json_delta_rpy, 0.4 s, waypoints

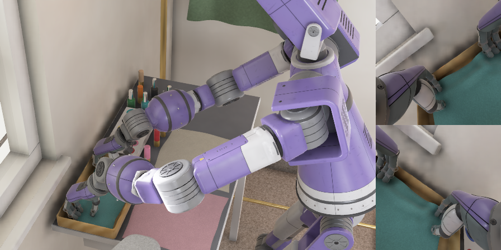R 586 33 22, -5 0 -100, 100 -1 -5, 23, tips 15 28 124, 21 65 125, 4 65 125, -12 66 122. L 586 212 22, -5 0 -100, -100 0 5, 23, tips 15 -27 124, 21 -65 126, 4 -66 125, -12 -66 122. Base. Camera 66 1254 1281, 17 -76 -63, -97 -25 4

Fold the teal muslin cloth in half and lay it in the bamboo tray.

{"right": {"position": {"x": 6.4, "y": 0.1, "z": -0.9}, "grip": 0.25, "thumb": {"thumb_x": 0.0, "thumb_y": 0.1, "thumb_z": 0.0}, "index": {"index_x": 0.1, "index_y": 1.2, "index_z": 0.3}, "middle": {"middle_x": -0.1, "middle_y": 2.3, "middle_z": 0.9}, "ring": {"ring_x": 0.0, "ring_y": 0.1, "ring_z": 0.0}}, "left": {"position": {"x": 6.1, "y": 0.0, "z": -1.0}, "rotation": {"roll": 0.0, "pitch": 0.0, "yaw": 0.1}, "grip": 0.26, "thumb": {"thumb_x": 0.2, "thumb_y": -0.1, "thumb_z": 0.0}, "index": {"index_x": 1.0, "index_y": -2.9, "index_z": 0.0}, "middle": {"middle_x": -0.2, "middle_y": -1.5, "middle_z": 0.6}, "ring": {"ring_x": 0.0, "ring_y": -0.1, "ring_z": 0.0}}, "base": {"forward": -0.1, "left": -0.2, "turn_left": 0.0}}
